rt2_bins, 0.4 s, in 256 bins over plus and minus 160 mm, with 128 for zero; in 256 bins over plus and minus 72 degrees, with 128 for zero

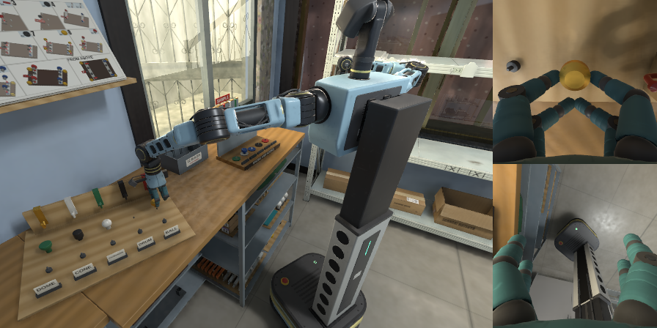R 348 -300 271, 0 0 -100, -68 -73 0, 112, tips 19 -66 131, 19 66 131, -19 66 131, -19 -66 131. L 363 658 51, 0 0 -100, 100 6 0, 30, tips 18 23 130, 19 -23 131, -19 -7 126, -19 6 126. Base. Camera -462 758 676, 73 -45 -52, -52 -85 0

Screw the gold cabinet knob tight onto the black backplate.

0 128 128 128 128 128 128 0 128 128 128 128 128 128 128 128 128 128 128 128 139 98 169 128 128 171 219 128 128 128 128 128 128 128 128 128 128 128 128 128 128 128
